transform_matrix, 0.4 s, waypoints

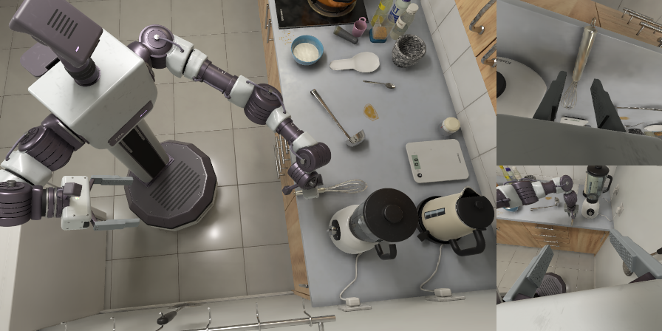R 374 -164 1356, 56 64 -53, 82 -50 26, 104. L 687 279 926, 24 25 -94, -71 70 0, 44. Camera 684 -117 2120, -19 24 -95, 77 64 1
right matrix: 0.098 0.822 0.560 0.374 0.582 -0.504 0.638 -0.164 0.807 0.264 -0.528 1.356; gripper: 0.104
left matrix: -0.659 -0.714 0.236 0.687 -0.670 0.700 0.247 0.279 -0.342 0.005 -0.940 0.926; gripper: 0.044

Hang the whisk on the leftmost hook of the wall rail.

right matrix: 0.097 0.822 0.561 0.374 0.582 -0.504 0.638 -0.164 0.807 0.265 -0.528 1.356
left matrix: -0.653 -0.720 0.234 0.676 -0.675 0.694 0.250 0.267 -0.343 0.005 -0.939 0.876; gripper: 0.036
